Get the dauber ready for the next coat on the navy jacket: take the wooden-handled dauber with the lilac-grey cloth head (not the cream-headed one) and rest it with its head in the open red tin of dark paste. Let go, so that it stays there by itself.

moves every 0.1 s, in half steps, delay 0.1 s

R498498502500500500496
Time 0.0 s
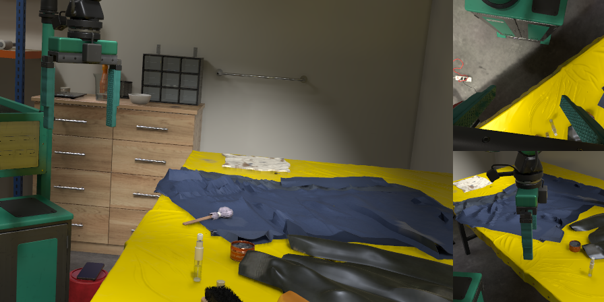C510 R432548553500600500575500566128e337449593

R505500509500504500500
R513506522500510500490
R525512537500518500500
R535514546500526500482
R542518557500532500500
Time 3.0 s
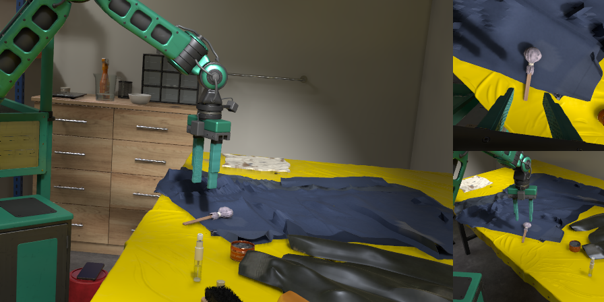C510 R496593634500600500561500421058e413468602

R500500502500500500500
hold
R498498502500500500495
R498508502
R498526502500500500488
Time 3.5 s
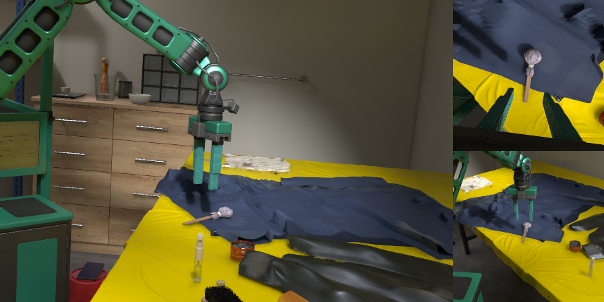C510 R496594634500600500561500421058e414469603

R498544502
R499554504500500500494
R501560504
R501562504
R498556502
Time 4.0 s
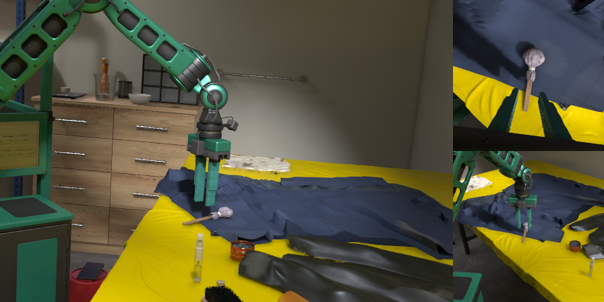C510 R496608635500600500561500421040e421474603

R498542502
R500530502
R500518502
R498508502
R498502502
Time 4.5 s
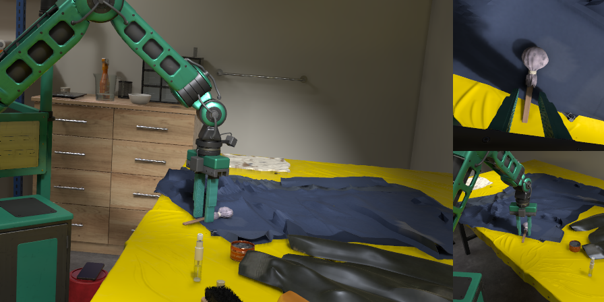C510 R496616635500600500561500421040e424477604

hold
R500500502500498500490
R498498502500498500490
R498498500500500500490
hold
hold
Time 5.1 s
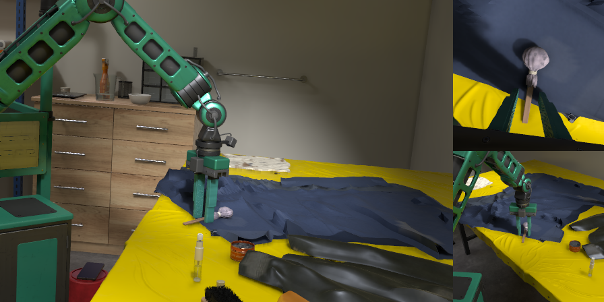C510 R496616635500600500561500421030e425478604

R498498502500500500490
R498498502500500500490
R500498502500500500490
R500500502500500500490
R498500500500500498490
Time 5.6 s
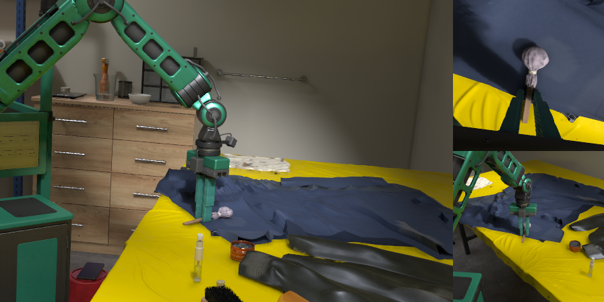C510 R496616635500600500561500421020e425478604

hold
hold
R500500502500500500494
R498498502500500500494
R498498502500500500494
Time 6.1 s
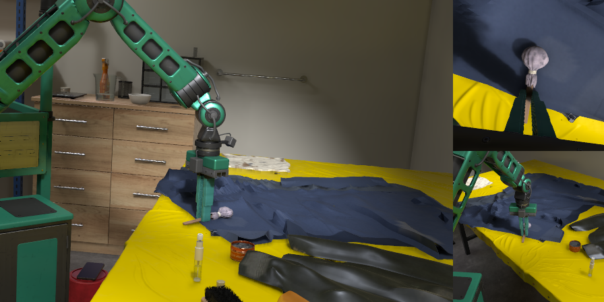C510 R496616635501600500561500421011e424477604

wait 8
R498498502
hold
hold
R498494502
R498478500
R499460496
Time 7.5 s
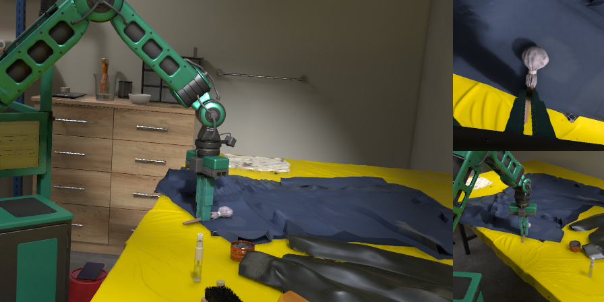C510 R496616635500600500561500421011e424477604

R500438486
R503426475498500502500e478480485
R506428453
R508442430
R509462408498500502500
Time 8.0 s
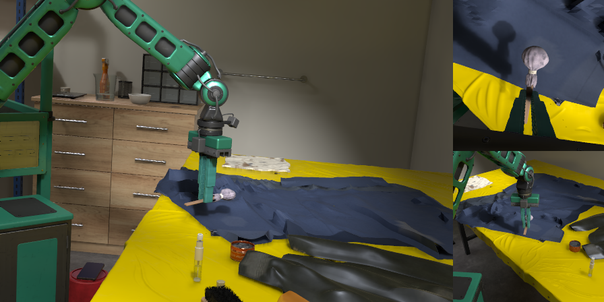C510 R497601629500600500561500421011e417471601

R510482400
R512498395498500502500
R511502393
R512504397498500502500
R512506397
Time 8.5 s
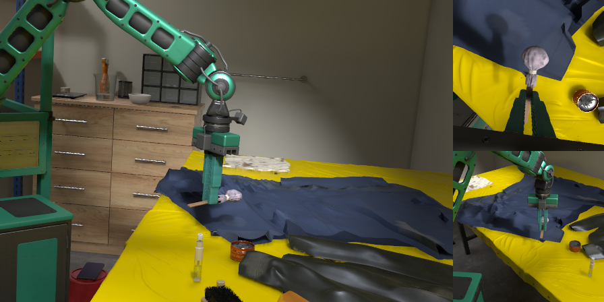C510 R500596600498600499562500421011e415469590

R511510408
R509510420498500500500
R508508438
R504506457
R503502475
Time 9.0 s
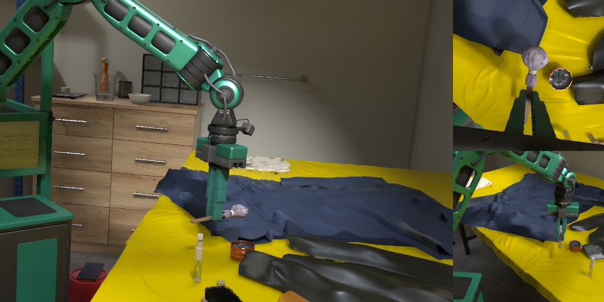C510 R503599579497600498562500421011e417471583

hold
hold
hold
R500500484
R503504465
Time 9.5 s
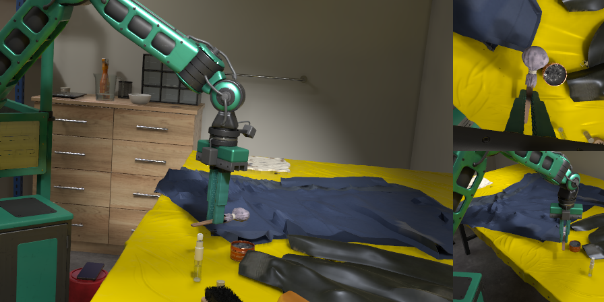C510 R503599576497600498562500421011e417471583

R505508449e529526476
R506510445
R505518449
R504528459
R503532477
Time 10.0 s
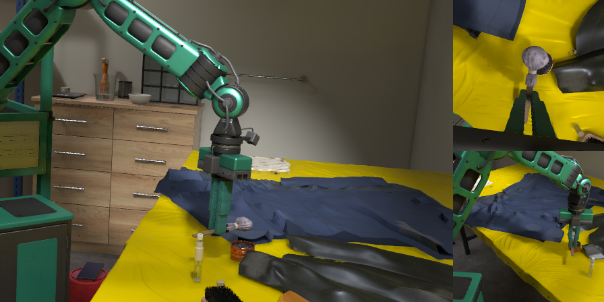C510 R505603563497600498561500421011e421474578

R501528490
R500520498
R498512500
hold
R498500502
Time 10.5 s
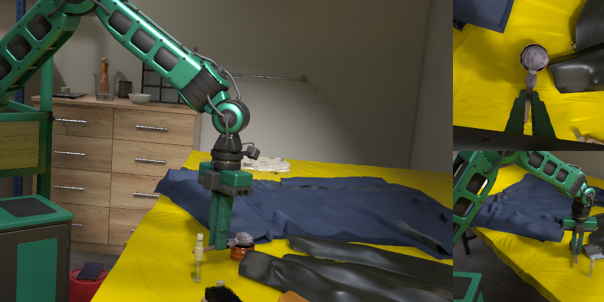C510 R505609561497600498562500421011e423476577

hold
hold
R498498502500500500531
hold
hold
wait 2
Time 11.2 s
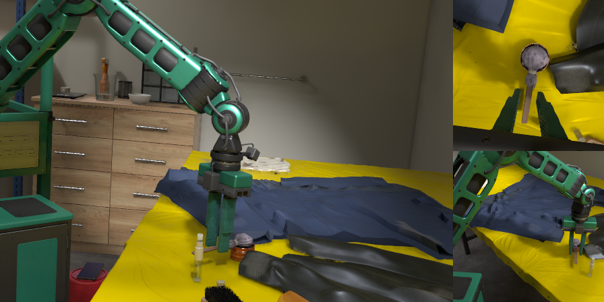C510 R505609561497600498562500421042e423476577

hold
R500494500
R498484500
R498468502
R498446502
R498428502
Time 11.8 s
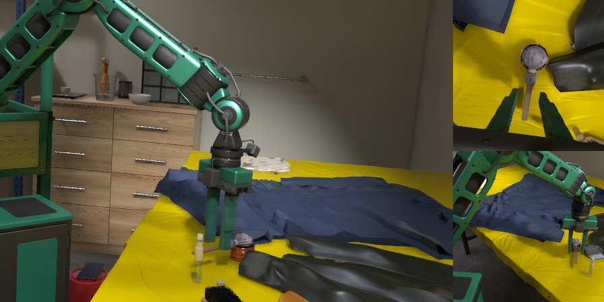C510 R505605561497600498562500421042e421474578

R498418502
R498420502
R498434502
R498454502
R498474502
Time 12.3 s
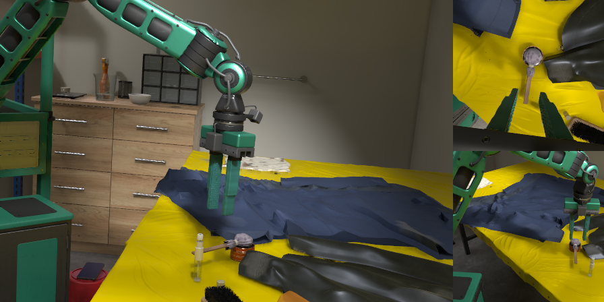C510 R505586561497600498562500421042e413469579

hold
hold
hold
hold
hold
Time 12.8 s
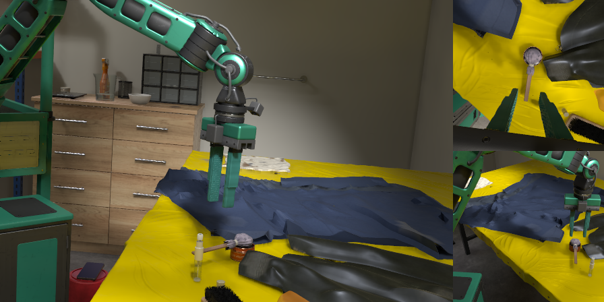C510 R505584561497600498562500421042e413469579

hold
hold
hold
hold
hold
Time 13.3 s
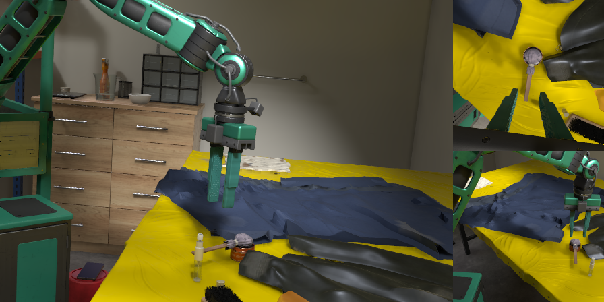C510 R505584561497600498562500421042e413469579

done
